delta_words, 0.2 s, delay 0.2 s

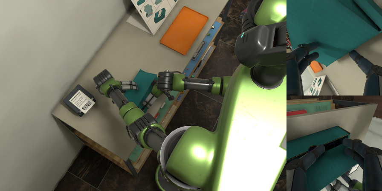R -40 1429 518, -48 82 -29, -40 -50 -77, 39, tips 0 -29 146, 12 26 147, -12 30 147. L -139 1434 590, 65 74 19, -75 66 1, 66, tips 0 41 146, 12 -43 147, -12 -41 146. Base. Camera 2325, -4 93 36, 100 5 0

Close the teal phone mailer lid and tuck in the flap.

R right 3 down 4 away 12 tipnear 7 cw 4 tipright 8 close 4t500501499i500500500m500495499 L down 4 away 1 tipaway 2 ccw 1 tipleft 3 close 3t500500499i500507500m500500500 B500500500
